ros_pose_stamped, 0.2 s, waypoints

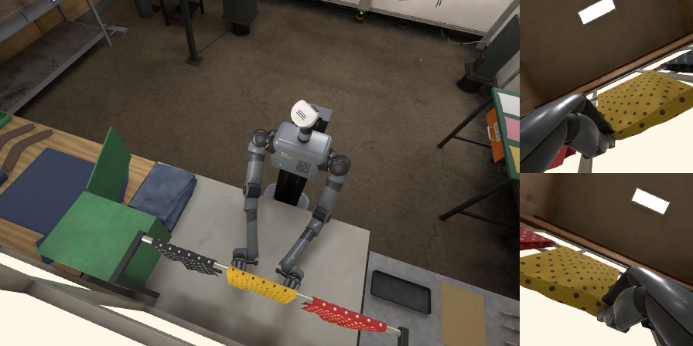R 769 -38 1077, 89 30 34, -33 -11 94, 0, tips 17 37 124, 24 49 125, 6 49 125, -13 47 121. L 757 159 1072, 93 -17 34, 33 -7 -94, 0, tips 16 -38 124, 24 -50 125, 6 -49 125, -13 -48 121. Base. Camera 922 53 2290, -49 -15 -86, -37 93 5
right_pose: {position: {x: 0.7692, y: -0.0377, z: 1.0765}, orientation: {x: 0.334, y: 0.466, z: 0.665, w: 0.478}}
right_gripper: {position: 0.0000}
right_thumb: {thumb_x: 0.0172, thumb_y: 0.0372, thumb_z: 0.1238}
right_index: {index_x: 0.0237, index_y: 0.0493, index_z: 0.1246}
right_middle: {middle_x: 0.0056, middle_y: 0.0494, middle_z: 0.1254}
right_ring: {ring_x: -0.0126, ring_y: 0.0471, ring_z: 0.1212}
left_pose: {position: {x: 0.7567, y: 0.1589, z: 1.0723}, orientation: {x: -0.372, y: 0.439, z: -0.631, w: 0.520}}
left_gripper: {position: 0.0000}
left_thumb: {thumb_x: 0.0165, thumb_y: -0.0383, thumb_z: 0.1236}
left_index: {index_x: 0.0237, index_y: -0.0499, index_z: 0.1248}
left_middle: {middle_x: 0.0056, middle_y: -0.0486, middle_z: 0.1252}
left_ring: {ring_x: -0.0126, ring_y: -0.0479, ring_z: 0.1214}
base: {forward: 0.0000, left: 0.0000, turn_left: 0.000}

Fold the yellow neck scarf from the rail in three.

right_pose: {position: {x: 0.7692, y: -0.0379, z: 1.0770}, orientation: {x: 0.334, y: 0.466, z: 0.665, w: 0.478}}
right_thumb: {thumb_x: 0.0230, thumb_y: 0.0779, thumb_z: 0.1006}
right_index: {index_x: 0.0217, index_y: 0.0249, index_z: 0.1108}
right_middle: {middle_x: 0.0056, middle_y: 0.0355, middle_z: 0.1169}
right_ring: {ring_x: -0.0130, ring_y: 0.0470, ring_z: 0.1212}
left_pose: {position: {x: 0.7560, y: 0.1590, z: 1.0722}, orientation: {x: -0.372, y: 0.439, z: -0.631, w: 0.520}}
left_thumb: {thumb_x: 0.0225, thumb_y: -0.0780, thumb_z: 0.1007}
left_index: {index_x: 0.0218, index_y: -0.0252, index_z: 0.1111}
left_middle: {middle_x: 0.0056, middle_y: -0.0353, middle_z: 0.1173}
left_ring: {ring_x: -0.0122, ring_y: -0.0479, ring_z: 0.1213}
